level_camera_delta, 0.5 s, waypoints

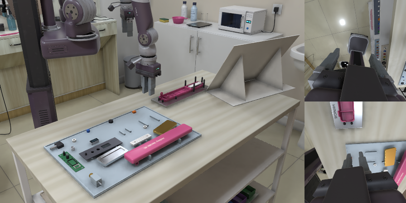R -16 474 1088, 0 100 1, 77 1 -64, 24. L -136 337 1569, 0 100 0, 34 0 -94, 94. Base. Camera 572, 0 43 90, 100 0 0

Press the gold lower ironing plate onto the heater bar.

R532503384499494501535 L500500499500500500500 B500500500
